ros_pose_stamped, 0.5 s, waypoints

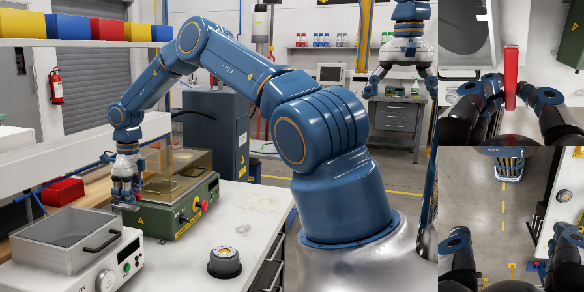R 376 44 1385, 0 0 -100, 0 100 0, 115, tips 0 -72 116, 15 70 117, -15 70 117. L 248 688 1094, -1 0 -100, 100 6 -1, 11, tips 0 17 115, 16 -16 117, -15 -18 118. Camera -570 101 1476, 90 36 -25, 37 -93 0
right_pose: {position: {x: 0.3757, y: 0.0436, z: 1.3847}, orientation: {x: 0.000, y: -1.000, z: 0.000, w: 0.000}}
right_gripper: {position: 0.1146}
right_thumb: {thumb_x: 0.0000, thumb_y: -0.0716, thumb_z: 0.1158}
right_index: {index_x: 0.0152, index_y: 0.0704, index_z: 0.1174}
right_middle: {middle_x: -0.0152, middle_y: 0.0704, middle_z: 0.1174}
left_pose: {position: {x: 0.2481, y: 0.6878, z: 1.0939}, orientation: {x: -0.687, y: -0.727, z: 0.003, w: 0.002}}
left_gripper: {position: 0.0107}
left_thumb: {thumb_x: 0.0000, thumb_y: 0.0165, thumb_z: 0.1151}
left_index: {index_x: 0.0156, index_y: -0.0158, index_z: 0.1173}
left_middle: {middle_x: -0.0148, middle_y: -0.0177, middle_z: 0.1179}

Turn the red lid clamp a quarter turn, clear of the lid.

right_pose: {position: {x: 0.3762, y: 0.0433, z: 1.3846}, orientation: {x: -0.001, y: -1.000, z: 0.000, w: 0.000}}
left_pose: {position: {x: 0.2476, y: 0.6875, z: 1.1046}, orientation: {x: -0.702, y: -0.712, z: 0.001, w: 0.001}}
left_gripper: {position: 0.0150}
left_thumb: {thumb_x: 0.0000, thumb_y: 0.0196, thumb_z: 0.1155}
left_index: {index_x: 0.0155, index_y: -0.0181, index_z: 0.1178}
left_middle: {middle_x: -0.0149, middle_y: -0.0204, middle_z: 0.1183}
